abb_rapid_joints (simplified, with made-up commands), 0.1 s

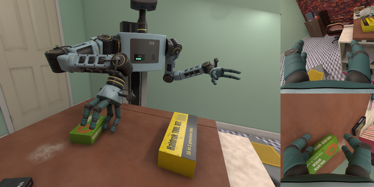R joints 62 58 -70 112 40 -98 101, 514 -332 46, 36 -45 -82, 49 -65 58, 82, tips 19 -49 131, 19 49 131, -19 49 131, -19 -49 131. L joints -33 11 52 132 98 -57 20, 393 393 136, 93 -33 -14, -35 -90 -24, 112, tips 19 66 131, 19 -66 131, -19 -66 131, -19 66 131. Torso joints 582. Camera 914 -361 282, -88 37 -31, 38 93 2
T_ROB_R: MoveAbsJ [61.5,58.1,-70.3,112.3,39.8,-97.9,101.3], v10, fine, tool0;
T_ROB_R: g_MoveTo 81.6;
T_ROB_R: Set_thumb [18.6,-48.8,131.0];
T_ROB_R: Set_index [18.6,49.0,131.2];
T_ROB_R: Set_middle [-18.6,49.0,131.2];
T_ROB_R: Set_ring [-18.6,-49.2,131.1];
T_ROB_L: MoveAbsJ [-32.8,11.2,51.8,131.9,97.5,-56.6,20.5], v10, fine, tool0;
T_ROB_L: g_MoveTo 111.7;
T_ROB_L: Set_thumb [18.6,66.1,131.0];
T_ROB_L: Set_index [18.6,-66.2,131.0];
T_ROB_L: Set_middle [-18.6,-66.2,131.0];
T_ROB_L: Set_ring [-18.6,66.2,131.0];
Set_torso [581.6];

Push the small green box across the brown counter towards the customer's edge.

T_ROB_R: MoveAbsJ [58.6,69.6,-70.4,123.8,39.7,-89.6,94.9], v500, fine, tool0;
T_ROB_R: g_MoveTo 81.1;
T_ROB_R: Set_thumb [18.6,-48.4,130.5];
T_ROB_R: Set_index [18.6,48.4,130.9];
T_ROB_R: Set_middle [-18.6,48.4,130.9];
T_ROB_R: Set_ring [-18.6,-48.4,130.9];
